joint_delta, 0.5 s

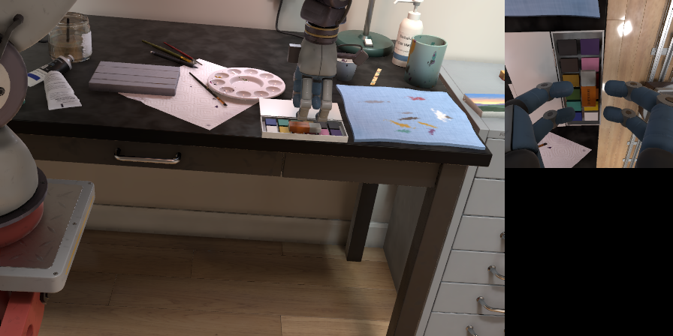R joints 50 44 91 1 45 128, 702 -471 45, 0 1 -100, -100 -2 0, 35, tips 18 -25 130, 18 26 130, -18 26 130, -18 -26 130. Torso joints 328. Camera -349 -296 545, 86 -7 -51, -2 -100 9

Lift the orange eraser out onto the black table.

R498527508501464501497t500500500i500498501m500498501r500502501
